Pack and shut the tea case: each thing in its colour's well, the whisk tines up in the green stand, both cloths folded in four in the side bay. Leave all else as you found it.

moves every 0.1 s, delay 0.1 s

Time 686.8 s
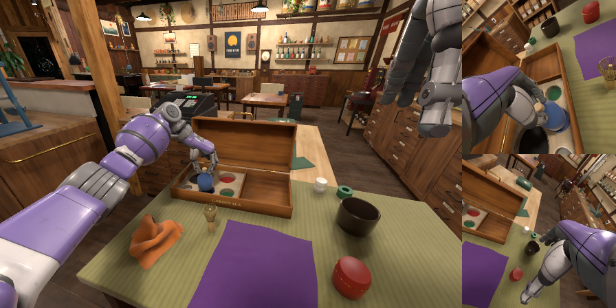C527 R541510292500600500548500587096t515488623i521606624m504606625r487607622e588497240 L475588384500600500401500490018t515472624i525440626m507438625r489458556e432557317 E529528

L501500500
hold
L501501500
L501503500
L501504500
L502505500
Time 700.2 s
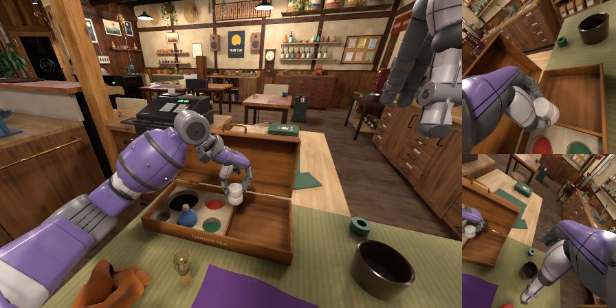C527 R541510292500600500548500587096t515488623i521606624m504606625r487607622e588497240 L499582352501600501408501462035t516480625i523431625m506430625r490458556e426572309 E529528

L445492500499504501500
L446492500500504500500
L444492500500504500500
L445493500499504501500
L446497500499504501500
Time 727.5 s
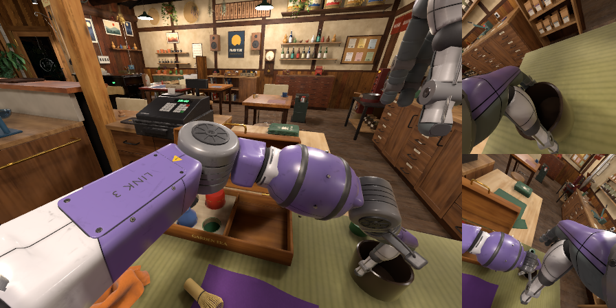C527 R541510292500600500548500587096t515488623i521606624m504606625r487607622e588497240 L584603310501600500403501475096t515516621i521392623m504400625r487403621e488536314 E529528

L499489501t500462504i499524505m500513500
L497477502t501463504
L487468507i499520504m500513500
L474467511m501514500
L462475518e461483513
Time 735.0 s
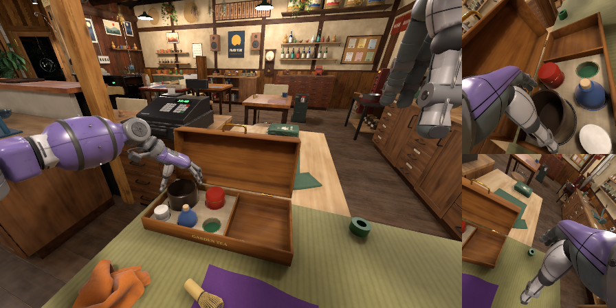C527 R541511292500600500548500587096t515488623i521606624m504606625r487607622e588497240 L457592370500600500407500464096t515515622i521391623m504391624r487391620e398538300 E529528

L511476472500483499500
L511476471500483499500
L510477471499483500500
L511477471499483500500
L511478471499483500500
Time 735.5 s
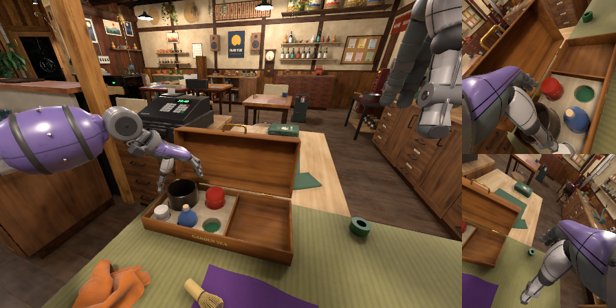C527 R541511292500600500548500587096t515488623i521606624m504606625r487607622e588497240 L462579356500600500422500437096t515515622i521391623m504391624r487391620e389537291 E529528

L511478472500484499500
L509481475500486500500
L507485480499489500500
L505491489499493500500
L502496496
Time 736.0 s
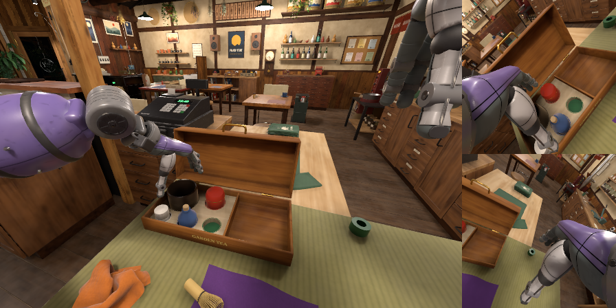C527 R541511292500600500548500587096t515488623i521606624m504606625r487607622e588498241 L467568342500600501442500418096t515515622i521391623m504391624r487391620e387536288 E529528

hold
hold
hold
hold
Ri501500500m501500500r500484501
Ri502500500r500456492
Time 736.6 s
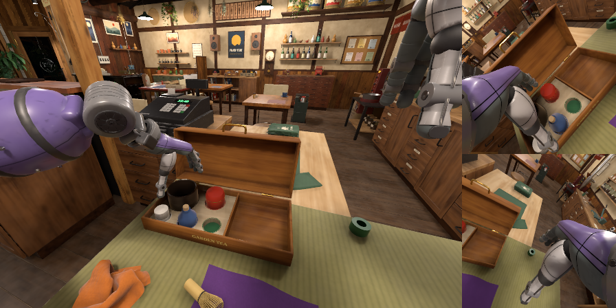C527 R541511292500600500548500587096t515488623i521606624m504606625r487607622e588497240 L467567341500600500444500417096t515515622i521391623m504391624r487391620e388535288 E529528

Ri502500500m502500500r502438465
Rr503453448
Rr502479458
hold
Rr500501492
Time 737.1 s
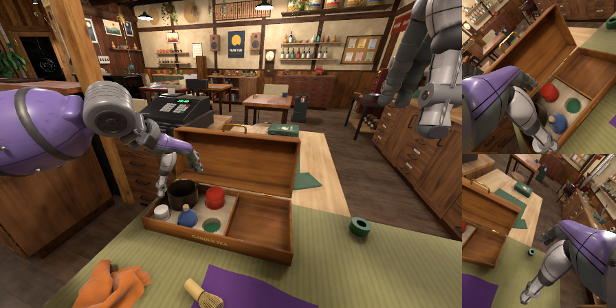C527 R541511292500600500548500587096t515488623i523606624m506606625r490539574e588497240 L467567341500600500444500417096t515515622i521391623m504391624r487391620e388535288 E529528

hold
hold
R498502500499500502500
R495505500498500505500
R493507500497501508500e502502499
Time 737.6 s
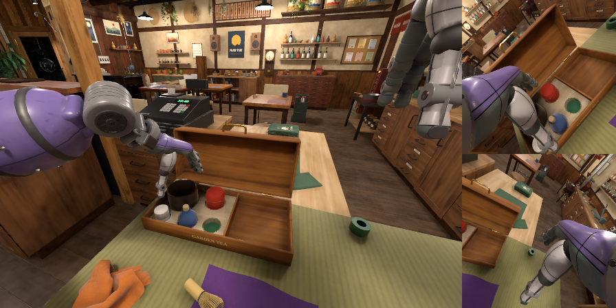C527 R540511292499600500548501587096t515488623i523606624m506606625r490540566e588498241 L467567341500600500444500417096t515515622i521391623m504391624r487391620e388535288 E529528

R491509499496502510500e503501497
R488510498494502513500e503502498
R484512497492503516500e504505500
R482512496491504519500e505506499
R479511495489506522500e506506498
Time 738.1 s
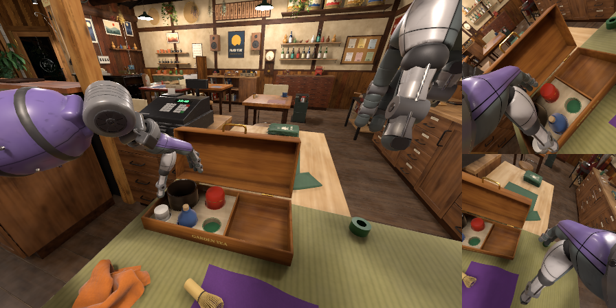C527 R534516291478597491549519585096t515488623i523606624m506606625r490540566e590499240 L467567341500600500444500417096t515515622i521391623m504391624r487391620e388535288 E529528

R477509493487508525500e506507499
R475506492484510527500e507509499
R474502492481512529500e507509498
R474496493479514531500e507508497
R474490494475517533500e508510497
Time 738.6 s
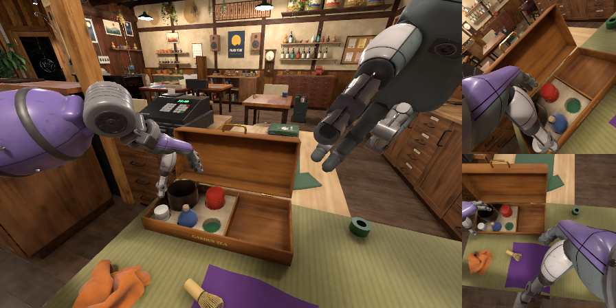C527 R519519287435572475543562566096t515488623i523606624m506606625r490540566e593503240 L467567341500600500444500417096t515515622i521391623m504391624r487391620e388535288 E529528

R477484498471519534500e507511499
R480477503467521535500e508511497
R486472508463523535500e509512496
R493467515459524536500e509513496
R502465524456524536500e509514496
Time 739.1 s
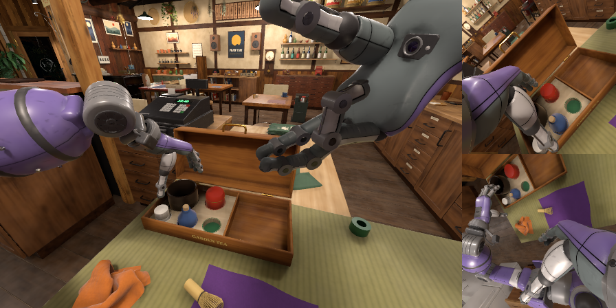C527 R506506287401504487503600508096t515488623i523606624m506606625r490540566e597509238 L467567341500600500444500417096t515515622i521391623m504391624r487391620e388535288 E529528

R512465533451523537500e509514495
R523468541448522538500e509514494
R533475548445521539500e509515494
R543484552443519540500e509516494
R550494554443516541500e508515494
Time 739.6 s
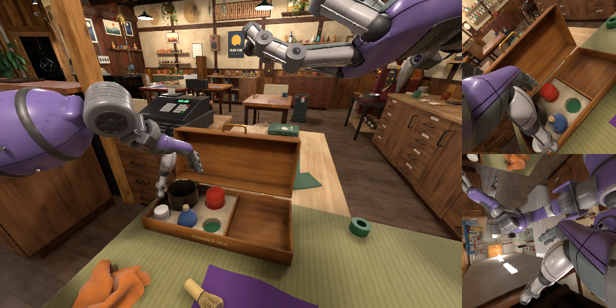C527 R515488309425457550434550445096t515488623i523606624m506606625r490540566e601516236 L467567341500600500444500417096t515515622i521391623m504391624r487391620e388535288 E529528

R557507555443515542500e508513492
R562519553443513544500e508513491 L500500500
R566532550444512546500e507515494
R569544547445513548500e507517493
R568555541448514548500e505516494
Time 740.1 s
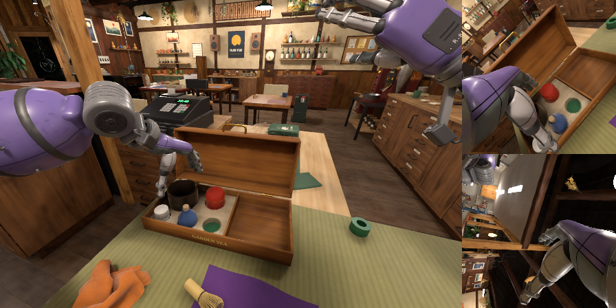C527 R548495339467499594429435474096t515488623i523606624m506606625r490540566e605522232 L467567341500600500444500417096t515515622i521391623m504391624r487391620e388535288 E529528

R568567537449517547500e505515496
R561571529454519537500
R551569521460519525500e499512505
R541565515465517514500e497513510
R530555509470513503500e495512511
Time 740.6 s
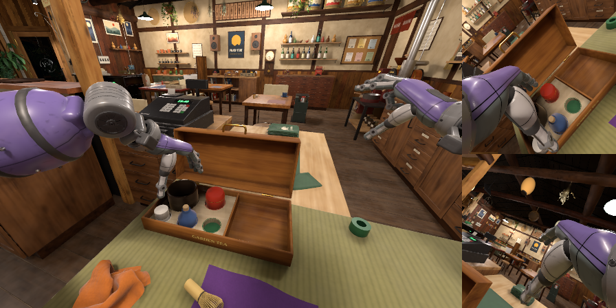C527 R581531355474558578498419559096t515488623i523606624m506606625r490540566e606528231 L467567341500600500444500417096t515515622i521391623m504391624r487391620e388536288 E529528

R523547504473509497500e493507514
R519542499475505493500e492503515
R514537496477502491500e492504513
R510531493480500491500e492503515
R507526491481498491500e492503511
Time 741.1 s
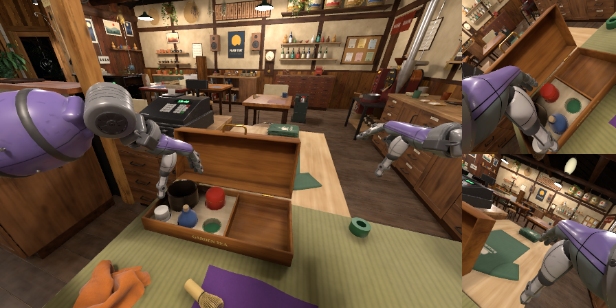C527 R593558355487589544507456590096t515488623i523606624m506606625r490540566e603533238 L467567341500600500444500417096t515515622i521391623m504391624r487391620e388536288 E529528

R505521490483497492500e492501512
R503524489483496494500e492504511
R502515490486496495500e493502508
R501514489488496496500e495502506
R500511490490496497500e495502506
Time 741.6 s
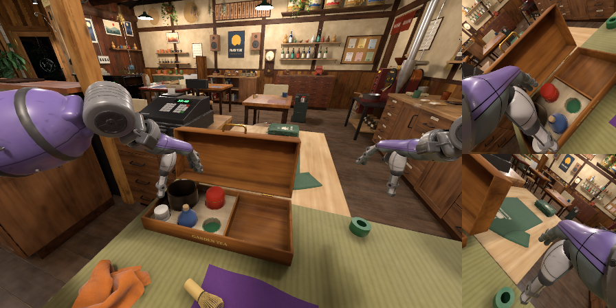C527 R596570349497599514497486599096t515488623i523606624m506606625r490540566e599534244 L467567341500600500444500417096t515515622i521391623m504391624r487391620e388535288 E529528

R499508492492497498500
R499506495494498499500
R500505496496498500500
R500502498498499500500
hold
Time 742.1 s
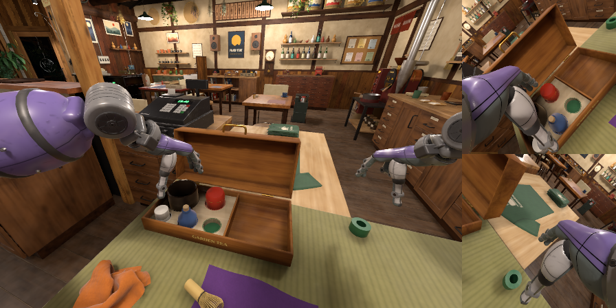C527 R596575344500600501492499600096t515488623i523606624m506606625r490540566e597535247 L467568341500600500444500417096t515515622i521391623m504391624r487391620e388536288 E529528

hold
R500512500t500502501i500495501m500498500
R500526500t500505501i500492501m500495500
R501534499t500504501i500493501
R501535499t500506501i501495500m500495500
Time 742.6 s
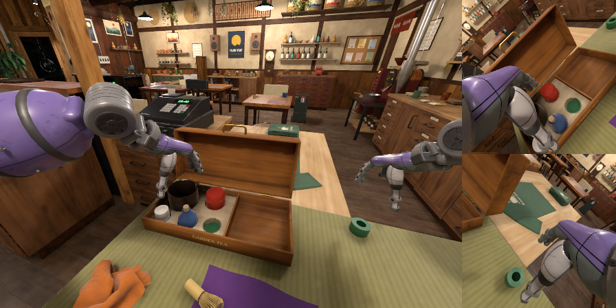C527 R596581344500600500491500600096t515490624i523600625m506604625r490540566e598538247 L467568341500600500444500417096t515515622i521391623m504391624r487391620e388536288 E529528

R501536499t500506500i501495500m500495500
R500536500m500495500
R500536500t500504500i500495500m500495500
R501536500t500505500i500495500m500495500
R500530500t500506500i500495500m500495500
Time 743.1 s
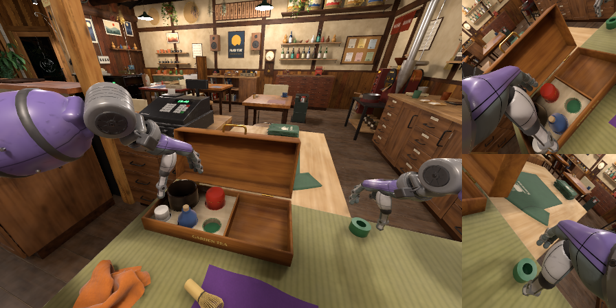C527 R596600344500600500492500600081t515498624i524592625m506596625r490540566e597548246 L467568341500600500444500417096t515515622i521391623m504391624r487391620e388536288 E529528

R500523499t500505500i500495500m500495500e499507501
R500512499t500505500i500495500m500495500e500502500
Rt500505500i500495500m500495500
Rt500505500i500495500m500495500
Rt500505500i500495500m500495500
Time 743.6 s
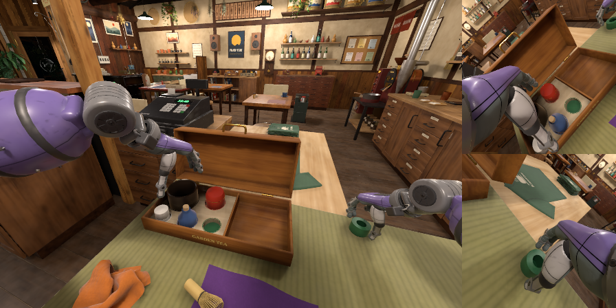C527 R597610344500600500492500600065t515506624i524584625m506588625r490540566e596552246 L467567341500600500444500417096t515515622i521391623m504391624r487391620e388535288 E529528

Rt500505500i500495500m500495500
Rt500505500i500495500m500495500
Rt500504500i500495500m500495500
Rt500504500i500495500m500495500
Rt500504500i500495500m500495500
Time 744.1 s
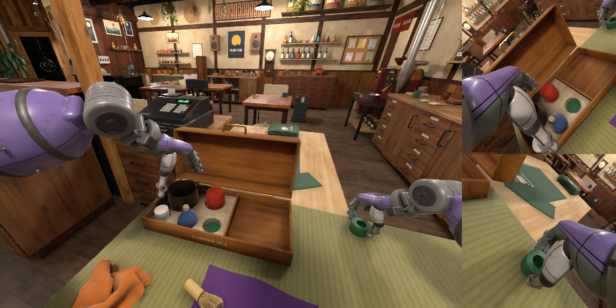C527 R597610344500600500491500600050t515513624i524576625m506581625r490540566e596552246 L467567341500600500444500417096t515515622i521391623m504391624r487391620e388536288 E529528

Rt500499500i500498500m500495500
Ri499500500m500495500
Rm500495500
Rt500503500i500498500m500499500
Rt500510499i500495499m500498499r500500499
